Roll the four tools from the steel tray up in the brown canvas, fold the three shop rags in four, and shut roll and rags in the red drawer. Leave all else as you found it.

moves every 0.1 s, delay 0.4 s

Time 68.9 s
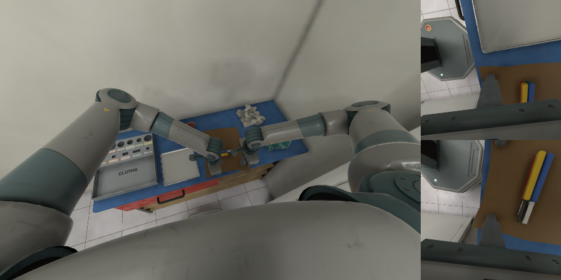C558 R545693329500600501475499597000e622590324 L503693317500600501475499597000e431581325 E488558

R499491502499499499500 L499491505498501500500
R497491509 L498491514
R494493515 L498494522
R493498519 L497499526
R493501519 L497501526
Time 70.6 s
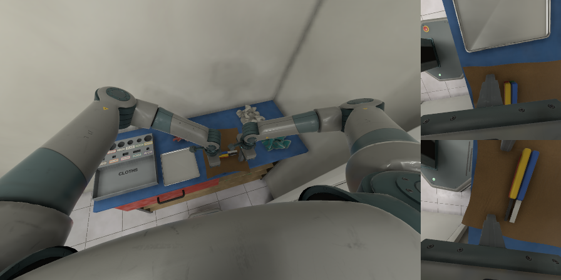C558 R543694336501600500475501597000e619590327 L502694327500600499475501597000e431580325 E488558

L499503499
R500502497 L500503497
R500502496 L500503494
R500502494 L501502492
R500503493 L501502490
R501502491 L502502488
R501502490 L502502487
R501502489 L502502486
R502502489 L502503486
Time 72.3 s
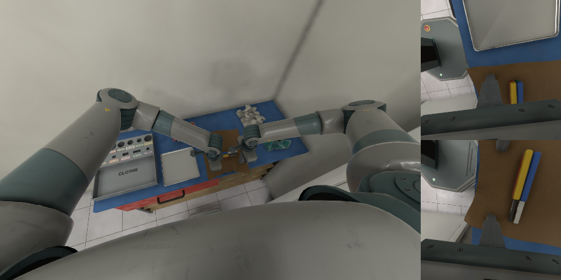C558 R543694333500600501475499597000e620591325 L504694322500600500475500597000e432581325 E488558

R502503489 L502503487
R502503489 L502503486
R502503489 L502502486
R502503489 L502502486
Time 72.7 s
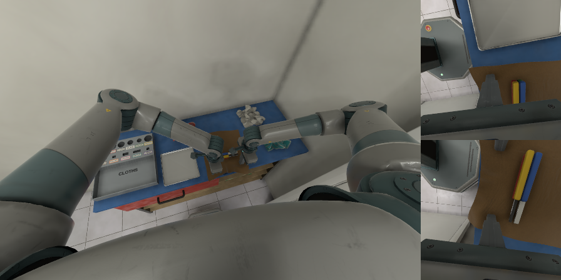C558 R544694332500600501475499597000e621591324 L504694319500600500475500597000e432582325 E488558

hold
hold
hold
hold
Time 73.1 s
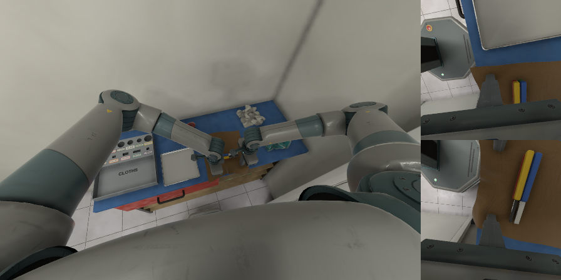C558 R544694330500600501475499597000e621592324 L505694317500600500475500597000e432582324 E488558

hold
R501494495 L499494495499500500515
R501486495 L498486495499500500530
R501478498 L498477496
R499472501500500500515 L496473497500500500507
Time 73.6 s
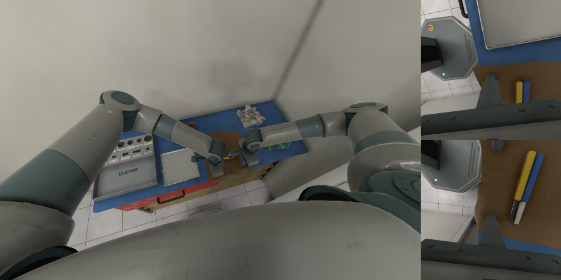C558 R544694329500600501475499597000e621592323 L505694315500600500475500597000e433583324 E488558

R494468508 L489474495
R489464516500500500530 L481476492500500500508
R485461522 L474478488
R483460525499501500515 L470479487500500500507e473481501
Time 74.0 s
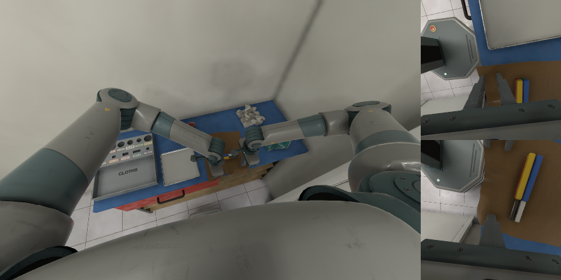C558 R544690328500600500474500597000e622590324 L505690314500600499475501597037e432581325 E488558

R482459526 L469479486
R483459526500500500515e486478519 L469479486500500500508
R482459526500500500500 L469479486
R483461524 L471480486
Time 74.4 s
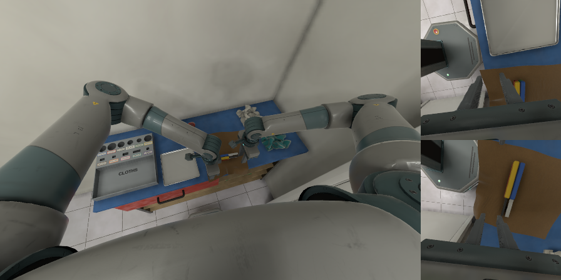C558 R541679333500600500475500597043e622586326 L499682312500600499475501597052e426576326 E488558

R487471517 L478485489
R492482510
hold
hold
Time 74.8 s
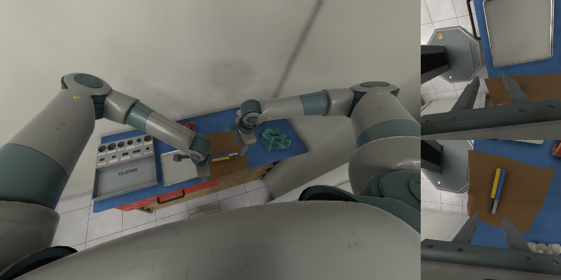C558 R536667341500600499475501597060e618579331 L490676308500600500475500597060e418570325 E488558

hold
hold
hold
L500500499
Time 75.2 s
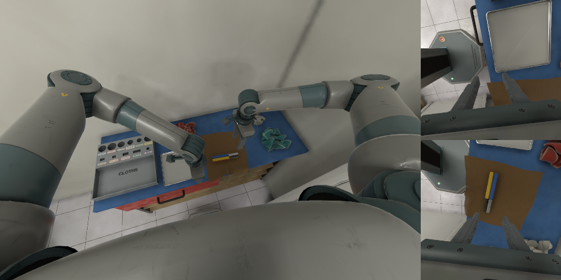C558 R534661345500600499475501597060e616576334 L486673306500600499475501597060e413567325 E488558

L502501499501501499500
L506503499501502498500
L509505499502503498500e500512498
L513507499503505497500e501520496
L518509499504506496500e501525495
L522510499505507494500e501529493
